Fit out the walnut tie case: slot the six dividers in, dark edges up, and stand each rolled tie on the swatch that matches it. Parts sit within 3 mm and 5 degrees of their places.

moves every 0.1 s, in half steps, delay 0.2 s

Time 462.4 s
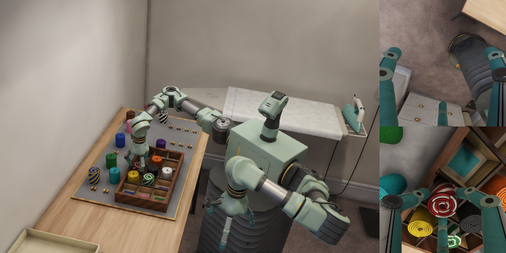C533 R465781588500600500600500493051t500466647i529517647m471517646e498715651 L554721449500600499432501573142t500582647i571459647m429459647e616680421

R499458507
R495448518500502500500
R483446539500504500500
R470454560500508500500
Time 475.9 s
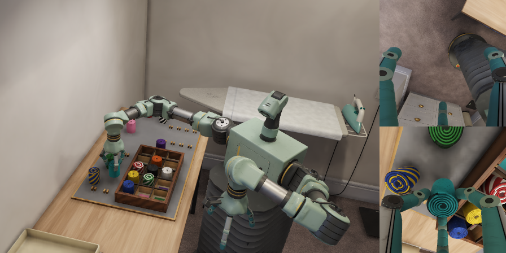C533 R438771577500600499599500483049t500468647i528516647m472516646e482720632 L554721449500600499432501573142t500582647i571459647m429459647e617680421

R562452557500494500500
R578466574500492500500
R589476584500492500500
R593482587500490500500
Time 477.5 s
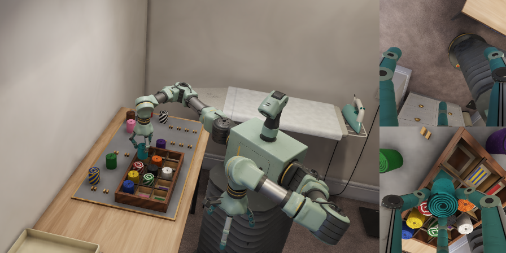C533 R468766606500600500600500493048t500468647i528516647m472516646e512713661 L554721449500600499432501573142t500582647i571459647m429459647e616680421

hold
R502496499
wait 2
R503498501
R503504501
R505510502498500501500
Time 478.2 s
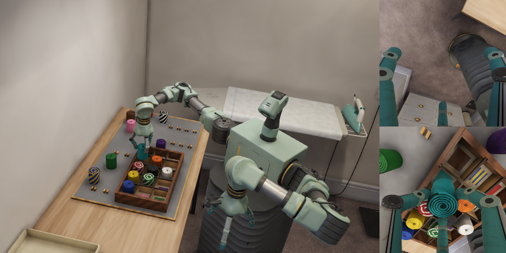C533 R468766606500600500600500493048t500468647i528516647m472516646e512713661 L554721449500600499432501573142t500582647i571459647m429459647e616680421

R505520502
R504530500
R503540501
R503548501t500511497i488492496m512493496
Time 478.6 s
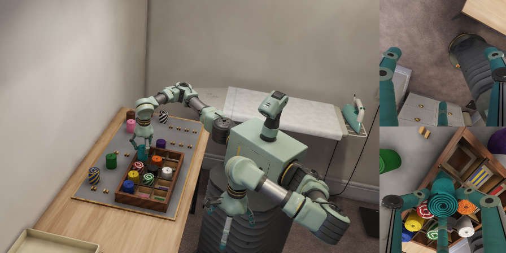C533 R468769606500600499600500493048t500468647i528516647m472516646e512713661 L554721449500600499432501573142t500582647i571459647m429459647e616680421

R503548501
R502544499
R504534498
R504522498e496510500
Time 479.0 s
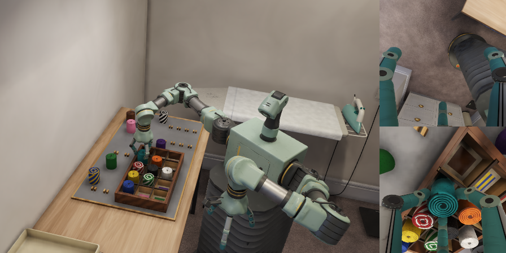C533 R468777606500600499600500493048t500468647i528516647m472516646e513714662 L554721449500600499432501573142t500582647i571459647m429459647e616680421

R504510500
R503502501499500503500
hold
hold
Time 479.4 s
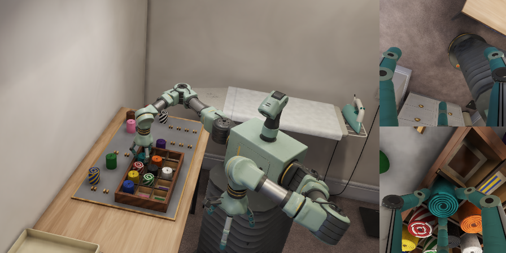C533 R468781606499600499600500493048t500468647i528516647m472516646e512715661 L554721449500600499432501573142t500582647i571459647m429459647e616680421

hold
Rt500508497i491494497m509494497
R502498499500502500500t500503499i497498499m503498499
Rt500499500i501500500m499500500
R502496499t500498500i502501500m498501500
R503488501t500497500i503501500m497501500
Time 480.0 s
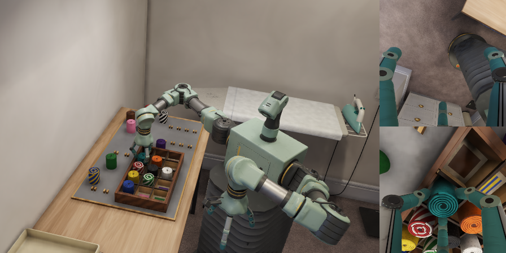C533 R468781606499600499600501493049t500468646i529516647m472516646e513715662 L554721449500600499432501573142t500582647i571459647m429459647e616680421

R503476501500498500500t500496500i503502500m496502500
R501460506t500495500i504503500m495503500
R498448514t500496500m497502500
R491446533
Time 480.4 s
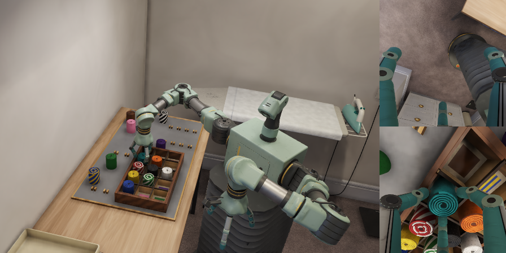C533 R468780606499600499600501493056t500464647i532517647m469518647e513715662 L554721449500600499432501573142t500582647i571459647m429459647e616680421

R485452553502500499500
R478466581
R469480600e529492515
R465490615e534494517
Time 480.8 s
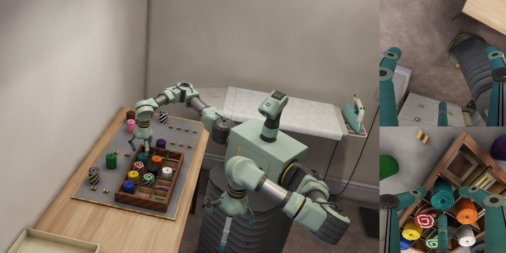C533 R467772611499600499600501493063t500461647i534520647m466520647e515714663 L554721449500600499432501573142t500582647i571459647m429459647e616680421

R463494621e528492513
R463496625e519488509
R462496623502500499500e511486504
R463496625e503492501
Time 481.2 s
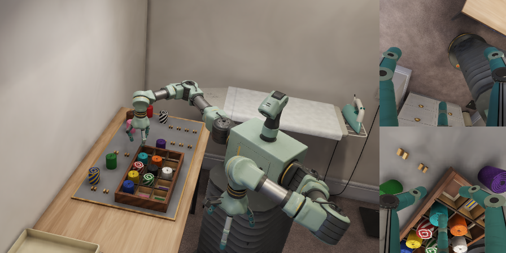C533 R461770628500600499600500493063t500460647i534520647m466520647e521712666 L554721449500600499432501573142t500582647i571459647m429459647e616680421

R462496623
R463496625
R462498623
R462498623
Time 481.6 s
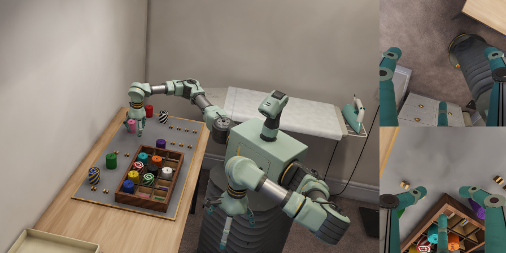C533 R454770650501600499600499493063t500460647i534520647m466520647e523710667 L554721449500600499432501573142t500582647i571459647m429459647e616680421

R464496622e453506475
R467500614
R470504602
R477508579
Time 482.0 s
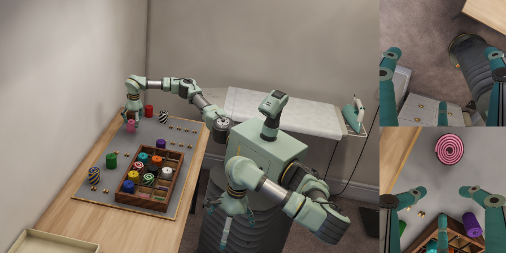C533 R447770670501600499600499493063t500460647i534520647m466520647e517709664 L554721449500600499432501573142t500582647i571459647m429459647e617680421

R484510556
R493508532
R499506516
hold
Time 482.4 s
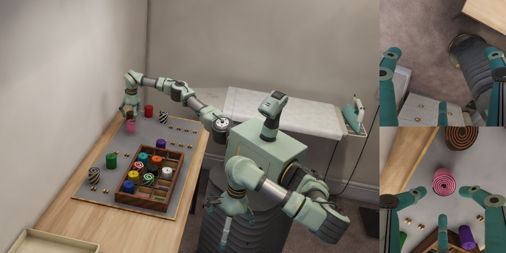C533 R443771685500600499600499493063t500460647i534520647m466520647e508711658 L554721449500600499432501573142t500582647i571459647m429459647e617680421

hold
hold
hold
hold
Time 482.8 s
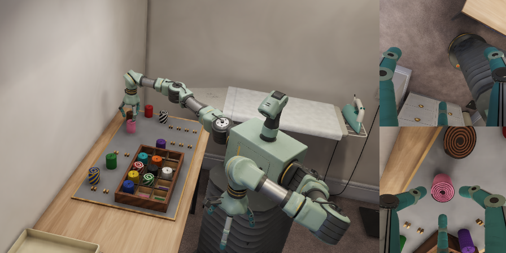C533 R442773687500600500600500493063t500460647i534520647m466520647e506712657 L554721449500600499432501573142t500582647i571459647m429459647e617680421

hold
R504496498
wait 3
R504502498
R504510498501500502500
R504524498
R504534500
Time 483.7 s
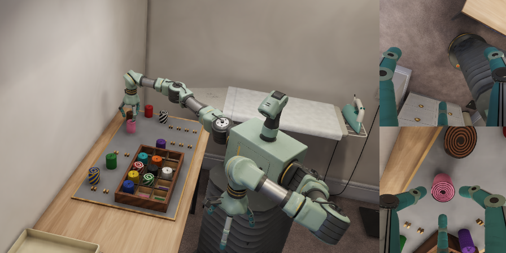C533 R442773687500600500600500493063t500460647i534520647m466520647e506712657 L554721449500600499432501573142t500582647i571459647m429459647e617680421

R504542500
R503544501
R502536499
R502524499
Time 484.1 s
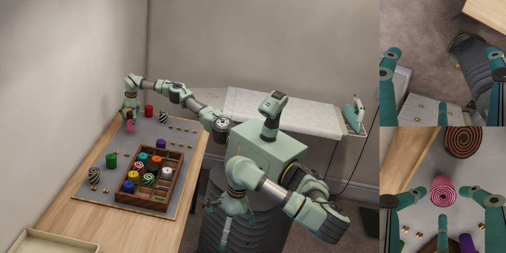C533 R442778687500600500600500493063t500460647i534520647m466520647e506713657 L554721449500600499432501573142t500582647i571459647m429459647e617680421

R504510498
hold
hold
hold
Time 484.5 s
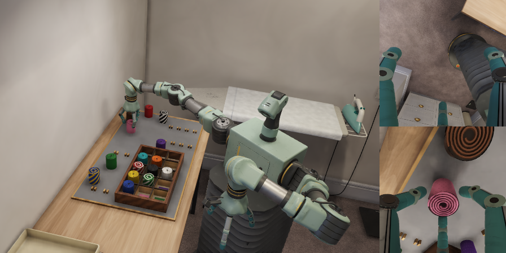C533 R442784687500600500600500493063t500460647i534520647m466520647e506715657 L554721449500600499432501573142t500582647i571459647m429459647e617680421

hold
Rt500508500i492496500m507496500
Rt500512500i489494500m510494500
Rt500512500i489494500m510494500
Rt500505500i496497500m507496500
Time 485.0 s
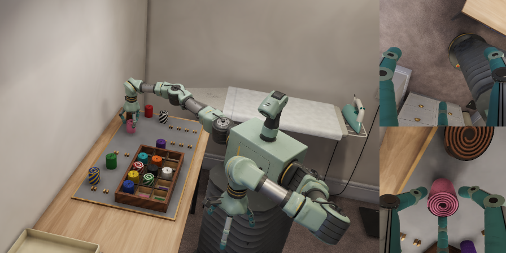C533 R442784687500600500600500493056t500464647i531518647m469518647e506715657 L554721449500600499432501573142t500582647i571459647m429459647e617680421

Rt500503498i494496497m505497498
R502494499t500507497i489493495m510494496
R502486499t500510496i486491494m513493494
R502472499i487492495
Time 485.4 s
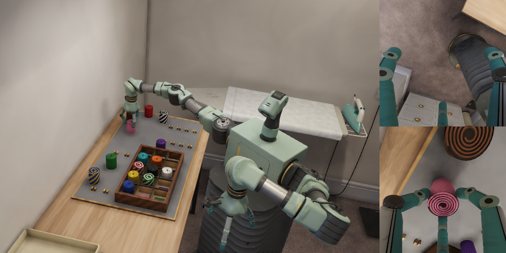C533 R442784687500600500600500493050t500467647i529517647m472516647e506715657 L554721449500600499432501573142t500582647i571459647m429459647e617680421

R504452500
R504434498m512494496
R505418497
R506410493
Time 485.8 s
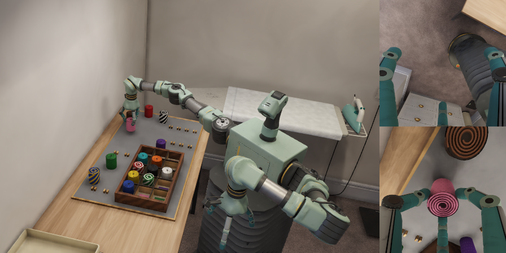C533 R442779687500600500600500493048t500468647i528516647m472516646e506714657 L554721449500600499432501573142t500582647i571459647m429459647e617680421

R509414481500496500500e510478507
R513424461500492500500
R519442432500486500500
R526460409500480500500
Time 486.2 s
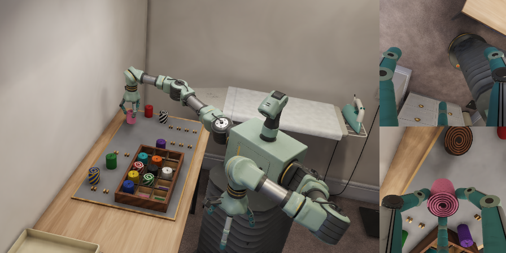C533 R442765685500600501600500495048t500468647i528516647m472516646e508709658 L554721449500600499432501573142t500582647i571459647m429459647e617680421

R533476386499476498500
R536486373497472499500
R537492364497470499500e529502515
R538494362498470501500e513508509
